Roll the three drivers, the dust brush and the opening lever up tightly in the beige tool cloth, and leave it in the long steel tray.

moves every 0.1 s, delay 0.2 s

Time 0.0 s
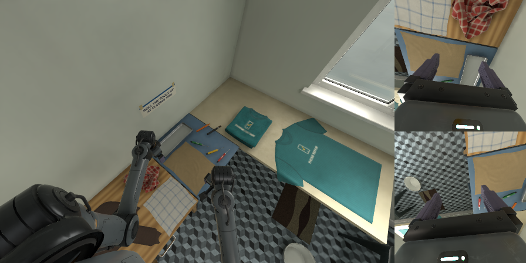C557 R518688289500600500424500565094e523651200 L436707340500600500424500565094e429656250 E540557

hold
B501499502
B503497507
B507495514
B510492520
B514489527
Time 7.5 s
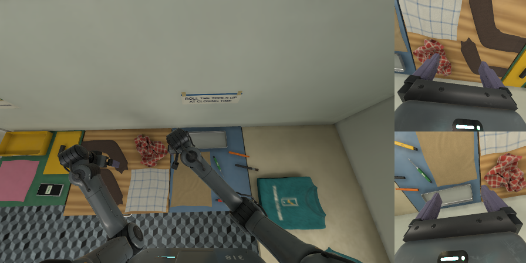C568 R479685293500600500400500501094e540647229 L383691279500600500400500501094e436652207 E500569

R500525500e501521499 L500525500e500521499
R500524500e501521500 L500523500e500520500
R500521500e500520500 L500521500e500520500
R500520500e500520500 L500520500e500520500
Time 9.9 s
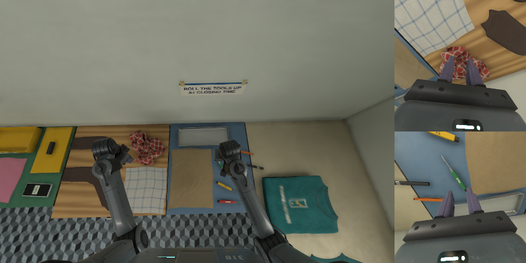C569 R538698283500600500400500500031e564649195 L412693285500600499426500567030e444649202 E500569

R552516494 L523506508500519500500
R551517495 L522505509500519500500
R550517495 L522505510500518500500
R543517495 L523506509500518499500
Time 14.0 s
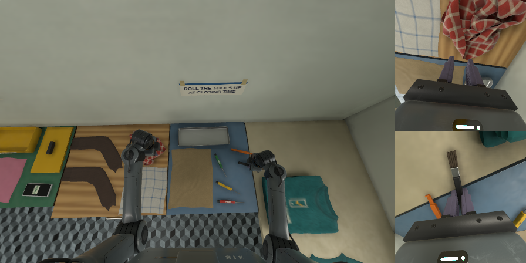C569 R581727280500600500476500403013e569649195 L441702296500600500500500600030e442649208 E500569

R468475498500498500500
R458480497500497500500
R452484498500496500500
R450488498499495501500
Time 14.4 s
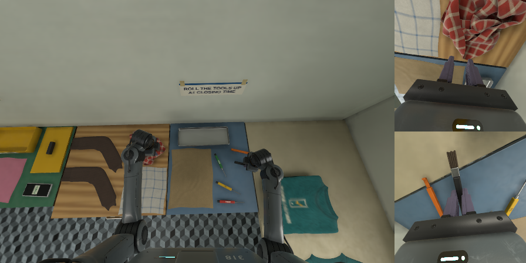C569 R570718279500600500478500402013e564649193 L441702296500600500500500600030e442649208 E500569

R449492498499495501500
R448495498500496500500
R449497497500496500500
R449498497500496501500
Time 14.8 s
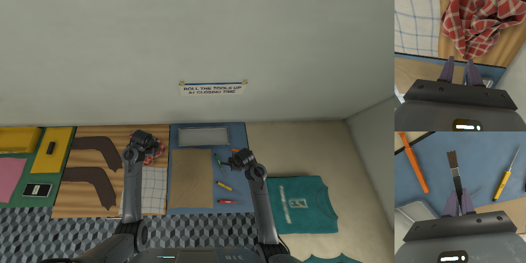C569 R548713278500600500485500401013e562649191 L441702296500600500500500600030e442649208 E500569

R448501498500495501500
R448503498500495500500
R448505497500495500500
R449507497500496501500
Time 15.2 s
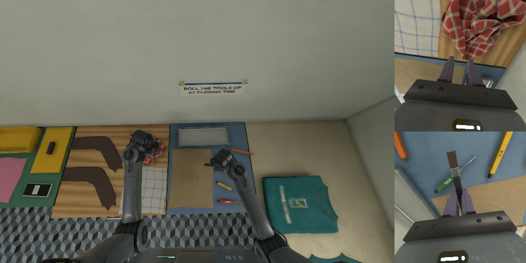C569 R525713277501600500492500400013e564649196 L441702296500600500500500600030e442649208 E500569

R450510498500496501500
R452514498500496501500
R461517498500497501500
R471519498
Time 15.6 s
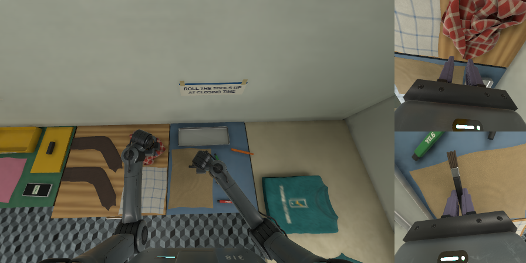C569 R502717276501600500498500400013e560650207 L441702296500600500500500600030e442649208 E500569

R483519499
R491516500
R497509500
hold
